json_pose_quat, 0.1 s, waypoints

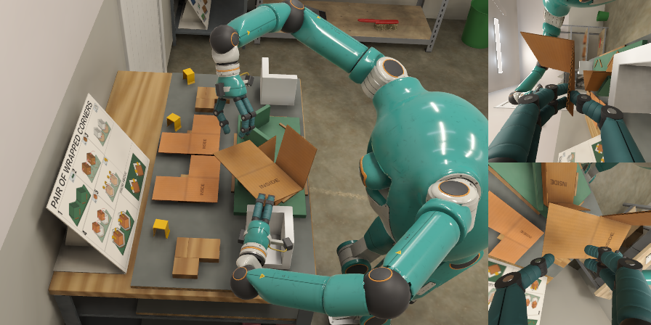R 521 -109 280, -8 45 -89, -64 66 39, 45, tips 0 -32 145, 12 30 146, -12 30 146. L 471 97 223, -35 -94 0, 0 0 -100, 0, tips 0 7 144, 12 -7 146, -12 -6 146. Base. Camera 687 930 1228, -13 -69 -71, -99 15 4
{"right": {"position": [0.521, -0.109, 0.280], "rotation": [0.042, -0.344, 0.909, 0.232], "gripper": 0.045, "thumb": [0.000, -0.032, 0.145], "index": [0.012, 0.030, 0.146], "middle": [-0.012, 0.030, 0.146]}, "left": {"position": [0.471, 0.097, 0.223], "rotation": [0.124, -0.127, -0.696, 0.696], "gripper": 0.000, "thumb": [0.000, 0.007, 0.144], "index": [0.012, -0.007, 0.146], "middle": [-0.012, -0.006, 0.146]}, "base": [0.000, 0.000, 0.000]}

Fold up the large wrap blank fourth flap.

{"right": {"position": [0.519, -0.124, 0.247], "rotation": [0.025, -0.242, 0.925, 0.293], "gripper": 0.048, "thumb": [0.000, -0.033, 0.146], "index": [0.012, 0.032, 0.147], "middle": [-0.012, 0.033, 0.146]}, "left": {"position": [0.462, 0.091, 0.221], "rotation": [0.125, -0.127, -0.696, 0.696], "thumb": [0.000, -0.022, 0.126], "index": [0.012, 0.018, 0.132], "middle": [-0.012, 0.017, 0.133]}}
